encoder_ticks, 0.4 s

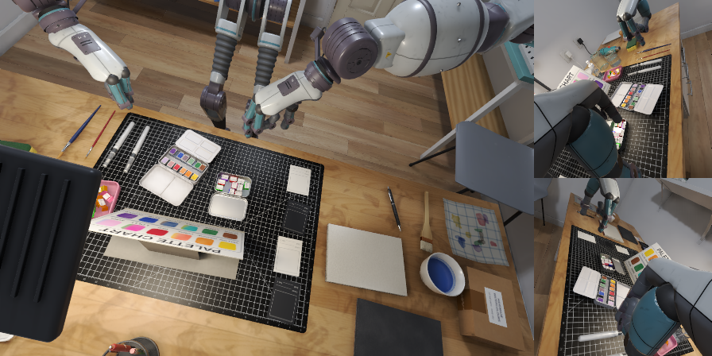R joints 50 59 -29 129 74 -60 -12, 560 -169 135, 7 12 -99, 49 86 14, 0, tips 30 55 100, 26 60 154, 8 54 93. L joints 109 73 -96 135 69 -44 13, 524 176 146, 1 -1 -100, -58 82 -1, 53, tips 22 -7 153, 21 -108 154, 9 -55 93. Torso joints 422. Base. Camera 948 177 654, -49 5 -87, -21 96 17
2619,2719,1718,3516,2888,1362,1907,0,30,55,100,26,60,154,8,54,93,3292,2877,951,3587,2838,1543,2192,53,22,-7,153,21,-108,154,9,-55,93,422,0,0,2048

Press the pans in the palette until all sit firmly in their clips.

2625,2617,1657,3490,2767,1370,1949,0,30,55,99,26,60,153,8,54,93,3292,2877,951,3587,2838,1543,2192,53,21,-8,153,21,-108,154,9,-55,93,422,0,0,2048
